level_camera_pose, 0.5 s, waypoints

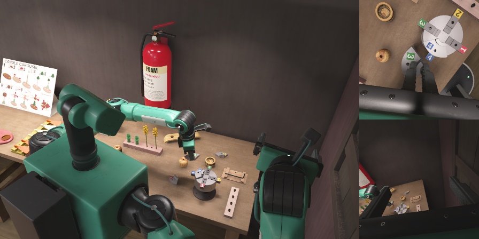R 267 445 529, 37 26 89, 92 7 -40, 110. L 80 903 988, 19 98 7, 2 6 -100, 11. Base. Camera 1085, 2 58 82, 100 -3 0
R567611382537526589592507460110 L520726497519598507502506400011 B500500500

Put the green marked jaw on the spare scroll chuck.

R567611382537525589592507460110 L539731490500600500466500406000
